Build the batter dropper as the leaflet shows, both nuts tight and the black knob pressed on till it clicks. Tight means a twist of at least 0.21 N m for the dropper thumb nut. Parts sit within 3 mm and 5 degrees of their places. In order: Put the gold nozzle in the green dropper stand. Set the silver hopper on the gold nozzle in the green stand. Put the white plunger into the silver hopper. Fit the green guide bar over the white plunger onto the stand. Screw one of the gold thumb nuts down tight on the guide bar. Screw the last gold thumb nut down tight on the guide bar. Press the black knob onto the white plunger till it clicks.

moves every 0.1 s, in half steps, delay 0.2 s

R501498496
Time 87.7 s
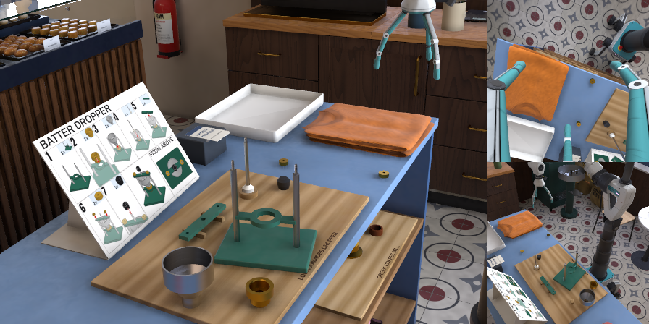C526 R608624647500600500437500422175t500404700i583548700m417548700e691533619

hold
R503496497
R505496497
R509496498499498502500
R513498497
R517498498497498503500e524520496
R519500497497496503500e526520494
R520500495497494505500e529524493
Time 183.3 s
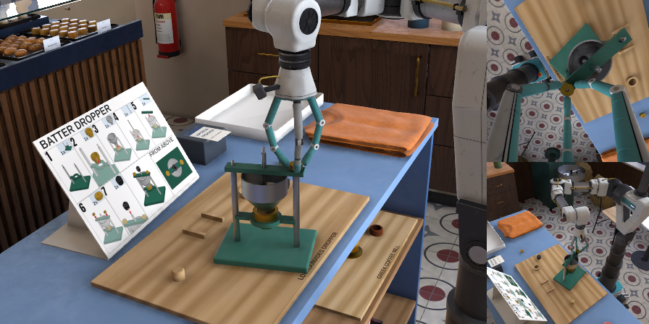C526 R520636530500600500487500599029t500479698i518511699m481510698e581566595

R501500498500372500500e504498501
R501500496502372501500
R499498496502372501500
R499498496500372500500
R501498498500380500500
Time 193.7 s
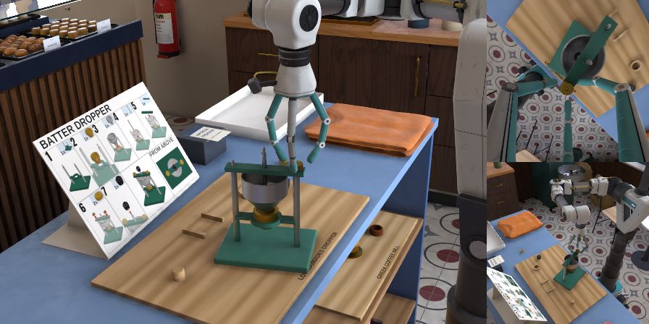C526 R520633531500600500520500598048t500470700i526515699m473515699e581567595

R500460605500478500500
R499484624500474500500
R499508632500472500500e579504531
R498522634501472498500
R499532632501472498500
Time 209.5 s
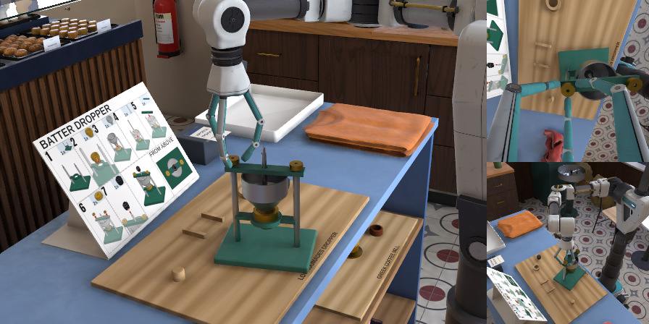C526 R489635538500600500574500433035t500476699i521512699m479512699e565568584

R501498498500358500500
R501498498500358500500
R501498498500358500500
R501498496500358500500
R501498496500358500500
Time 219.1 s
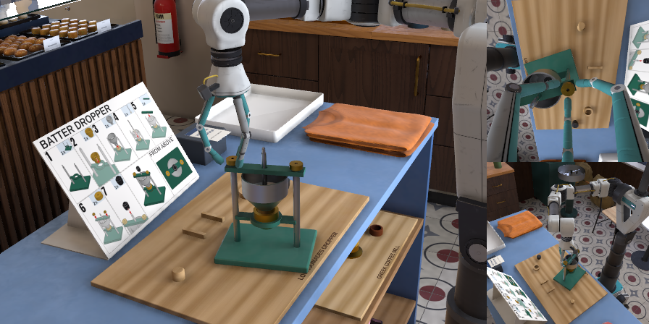C526 R489635538500600500443500582036t500476699i521512700m479512700e564567584

R501498496500366500500
R501498496500404500500
R501498496500448500500
hold
hold
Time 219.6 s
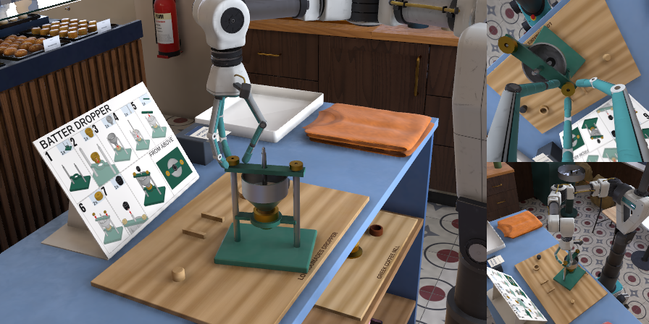C526 R489635538500600500400500506036t500476699i521512700m479512700e565567584

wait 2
Rt500504501i495497500m505497500
hold
Rt500505500i495497500m505497500
Ri498499499m503499499
Rt500509497i488493496m512494496
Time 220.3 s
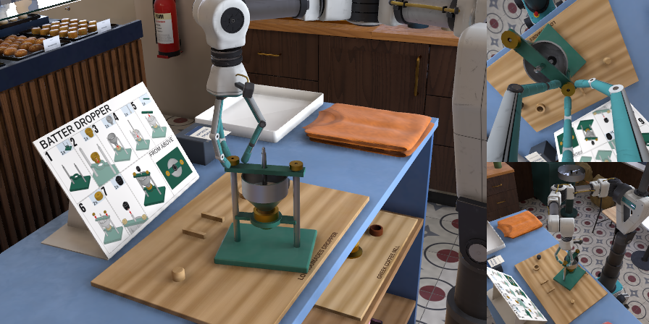C526 R489635538500600500400500502029t500479700i518510700m482510700e565567584

Rt500519493i476486490m524486490
Rt500528488i464479482m536479482
Rt500529488i463478480m537479480
R501496498500510500500t500528489
R499496498500528500500t500528488i462477479m538479479
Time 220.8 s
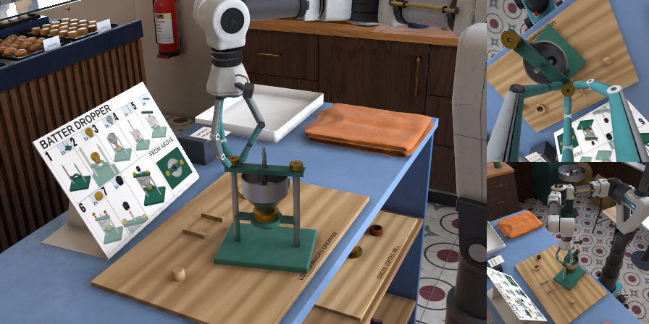C526 R489635538500600500400500502021t500484698i515509699m485508699e565567584

R499496498500560500500m539478479
R501496496500592500500t500529488i460478479m538478479
R501496496502616501500i459480479m536477480
R499496496502628501500
R499496496500634500500e500494500
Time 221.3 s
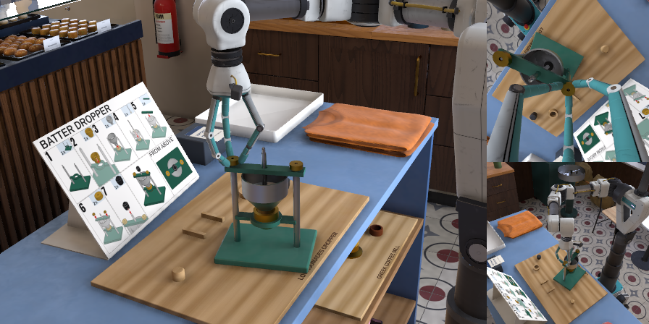C526 R489635538500600500408500538021t500484698i517507699m488510698e565567584

R499496498500636500500i458481479m535476480
R499496498500636500500
R499496498500634500500
R501496498500634500500
R501496498500634500500
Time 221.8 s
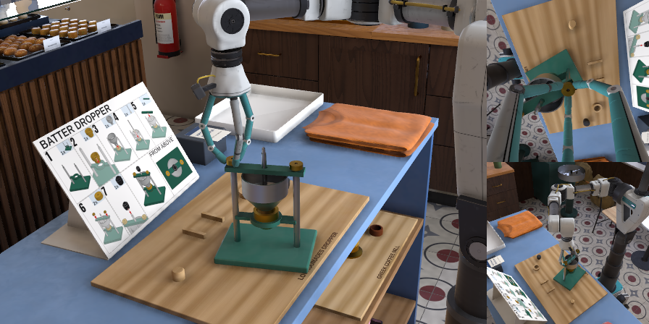C526 R489635538500600500480500598021t500484698i515508699m486508699e564566584

R501496498502636501500
R500496500502636501500
R500496500500636500500
R500496500500634500500
R500496500500634500500
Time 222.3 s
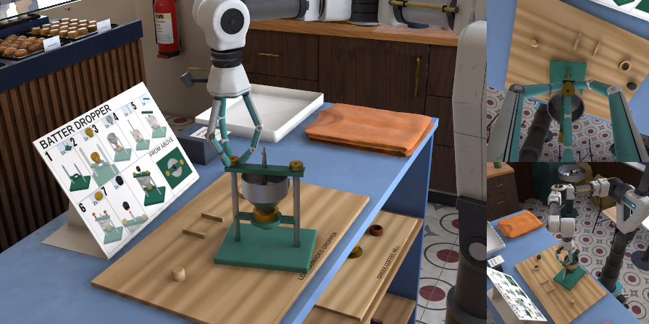C526 R489636538500600500577500564021t500484698i515509699m486508699e564567584

R501496498500636500500m538477479
R502496499500636500500
R502496499500636500500
R502496499500634500500
R501496498502634501500i462478479m539479479
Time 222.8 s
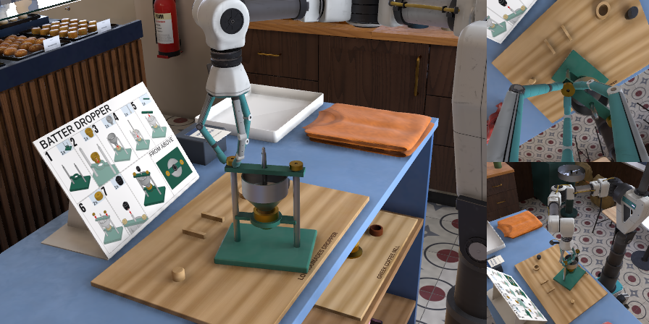C526 R488636538500600500598500480021t500484698i514509699m485507699e565568584

R501496498502634501500
R501496496500636500500
R502496499500636500500
R502496499500636500500
R503496497500634500500
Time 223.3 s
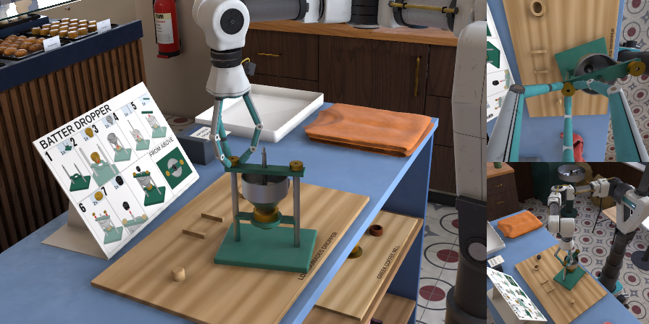C526 R488636538500600500537500407021t500484698i515509699m486509699e565568584

R501496496500634500500t500527489i460478478m539477479
R501496496500624500500
R501496496500604500500
R501496496500574500500
hold
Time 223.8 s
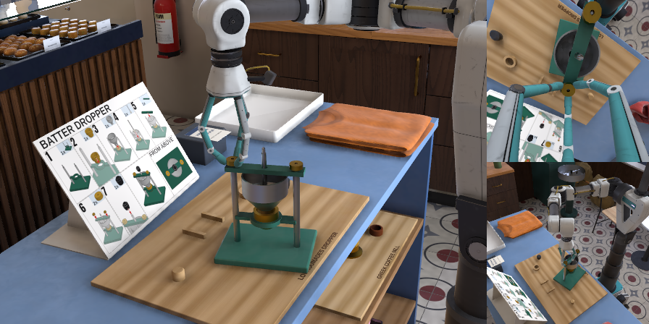C526 R489636538500600500446500416021t500484698i515509699m486509699e565569584

hold
hold
R501496496502502501500
hold
hold
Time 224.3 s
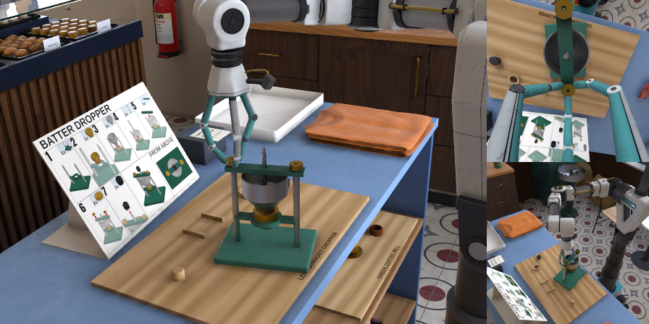C526 R489636538500600500427500431021t500484698i515508699m486509699e565570584

Ri459480478m538477479
hold
hold
hold
R501494496
